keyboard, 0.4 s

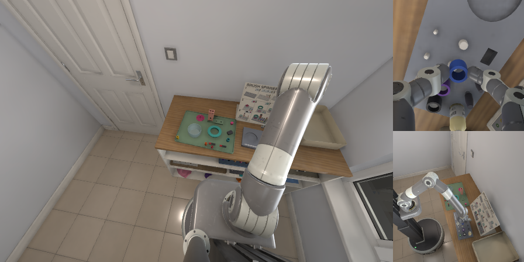R 524 774 472, -2 100 4, -11 -4 99, 22, tips 0 -24 175, 30 95 176, 0 21 178, -30 96 176. Base. Camera 1724, 0 83 56, 100 0 0

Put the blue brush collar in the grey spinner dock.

> d15 f19 s5 x15
